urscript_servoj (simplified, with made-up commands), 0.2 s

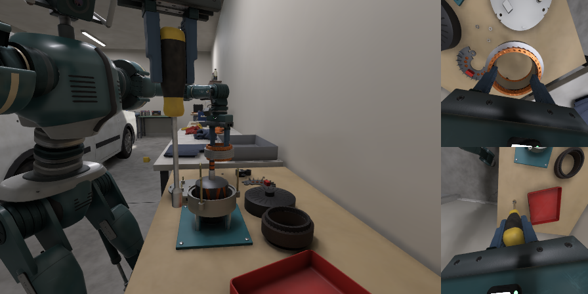R joints 117 49 -96 91 -71 104 -88, 470 -260 364, -1 1 -100, 76 66 0, 29. L joints 87 75 -91 119 -92 88 -77, 378 330 168, -1 0 -100, -86 51 1, 70. Torso joints 400. Base. Camera 595 -518 327, -24 95 -19, 97 24 0
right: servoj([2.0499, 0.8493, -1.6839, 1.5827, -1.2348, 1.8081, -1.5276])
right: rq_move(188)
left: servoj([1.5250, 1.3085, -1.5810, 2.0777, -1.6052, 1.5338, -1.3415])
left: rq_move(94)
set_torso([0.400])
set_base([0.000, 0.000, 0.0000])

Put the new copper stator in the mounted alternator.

right: servoj([2.0494, 0.8530, -1.6838, 1.5853, -1.2353, 1.8070, -1.5286])
right: rq_move(255)
left: servoj([1.6272, 1.2346, -1.4837, 2.0727, -1.4836, 1.6897, -1.2763])
left: rq_move(75)
